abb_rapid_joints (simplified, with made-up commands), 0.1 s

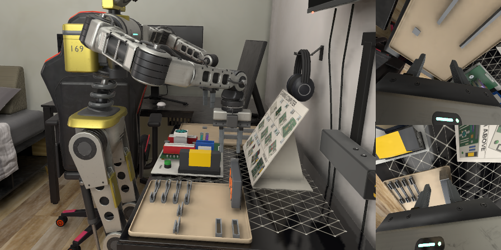R joints 69 49 -85 95 76 -81 -43, 456 -242 897, 0 0 -100, 100 -1 0, 40. L joints 90 76 -112 105 -96 69 -123, 381 392 911, 0 0 -100, 47 -88 0, 62. Torso joints 478. Base. Camera 392 -1267 1228, -6 97 -25, 100 7 2
T_ROB_R: MoveAbsJ [69.0,49.1,-84.8,94.8,75.6,-80.5,-43.2], v10, fine, tool0;
T_ROB_R: g_MoveTo 39.8;
T_ROB_L: MoveAbsJ [90.2,76.4,-111.7,104.9,-95.7,69.1,-122.6], v10, fine, tool0;
T_ROB_L: g_MoveTo 62.1;
Set_torso [477.6];
Set_base [0.0,0.0,0.0];

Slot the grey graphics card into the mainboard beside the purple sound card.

T_ROB_R: MoveAbsJ [69.0,53.6,-84.1,89.7,77.6,-78.9,-52.7], v400, fine, tool0;
T_ROB_L: MoveAbsJ [90.1,76.3,-111.8,104.8,-95.8,69.0,-122.5], v10, fine, tool0;
Set_base [0.0,0.1,0.0];
